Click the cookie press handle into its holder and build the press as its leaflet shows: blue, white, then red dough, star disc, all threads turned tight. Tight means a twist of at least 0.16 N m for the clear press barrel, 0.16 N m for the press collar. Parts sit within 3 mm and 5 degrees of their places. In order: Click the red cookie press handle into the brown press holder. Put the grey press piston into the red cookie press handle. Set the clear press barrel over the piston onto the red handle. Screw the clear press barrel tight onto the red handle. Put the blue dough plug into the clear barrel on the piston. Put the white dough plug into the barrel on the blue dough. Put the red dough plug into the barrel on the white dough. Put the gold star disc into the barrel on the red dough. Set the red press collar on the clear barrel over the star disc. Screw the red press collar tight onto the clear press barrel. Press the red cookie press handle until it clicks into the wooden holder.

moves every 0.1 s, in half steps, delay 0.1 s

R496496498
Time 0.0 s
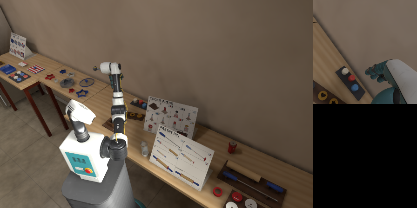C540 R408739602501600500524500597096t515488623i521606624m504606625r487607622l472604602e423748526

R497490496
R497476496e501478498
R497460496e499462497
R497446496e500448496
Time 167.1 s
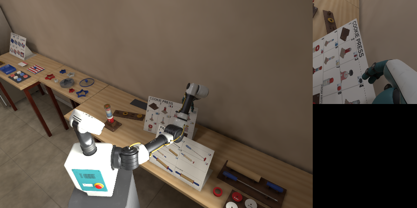C540 R551761534498600501454498589077t515501625i524592626m506593625r490540566l478539559e517750459

B461494432
B464494438
B468494444
B472495451
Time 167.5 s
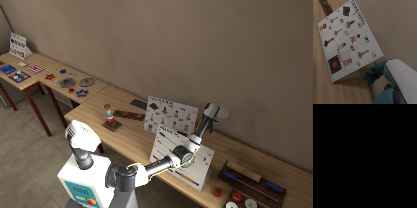C540 R571760486498600502473498596077t515501625i524592626m506593625r490540566l478539559e523750421

B477496460
B482497469
B488498478
B493498487
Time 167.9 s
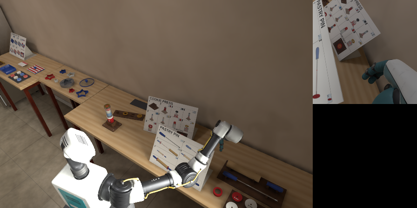C540 R578760457498600502484498599077t515501625i523592626m506593625r490540566l478539559e523750401

hold
hold
hold
hold
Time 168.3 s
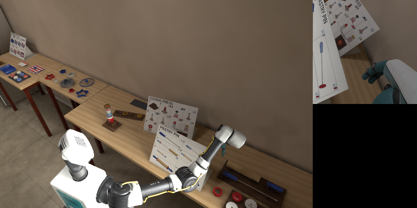C540 R579761454498600502485498599077t515501625i523592626m506593625r490540566l478539559e523750400

hold
hold
hold
hold
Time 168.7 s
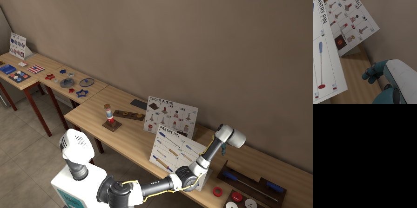C540 R579760454498600502485498599077t515501625i523592626m506593625r490540566l478539559e523750400

hold
hold
R497506485
R501520469
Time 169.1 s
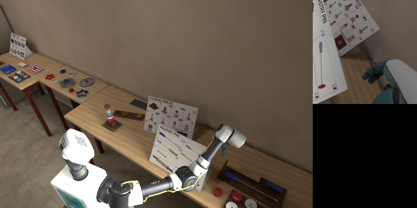C540 R579761455498600502485498599077t515501625i523592626m506593625r490540566l478539559e523750399

R503536456
R505550451500502500500
R504568450
R501582451500502500500
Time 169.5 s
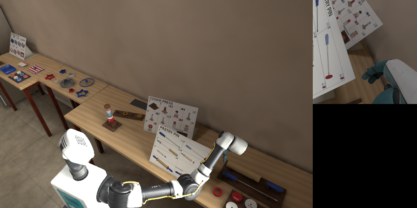C540 R581770446499600502486498599077t515501625i523592626m506593625r490540566l478539559e525758385

R498594456500502500500
R497598462498504499500
R496604469
R495604475
